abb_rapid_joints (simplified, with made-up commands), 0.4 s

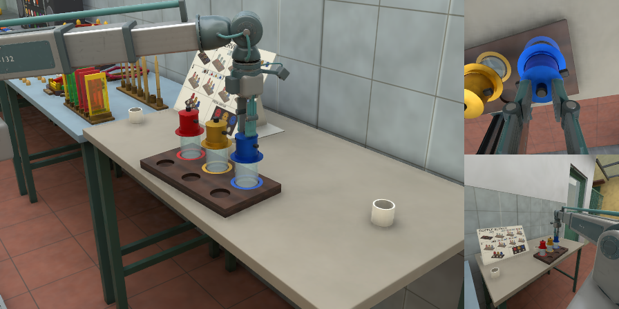R joints 38 95 122 122 0 -96 -29, 603 -429 166, 0 0 -100, -16 -99 0, 24. Torso joints 637. Base. Camera -68 -1295 585, 54 74 -41, 81 -59 -2
MoveAbsJ [37.9,95.5,122.2,122.2,0.1,-95.7,-28.7], v10, fine, tool0;
g_MoveTo 23.8;
Set_torso [637.1];
Set_base [0.0,0.0,0.0];

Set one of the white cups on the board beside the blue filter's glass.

MoveAbsJ [38.5,97.5,131.2,131.2,0.1,-97.8,-29.3], v100, fine, tool0;
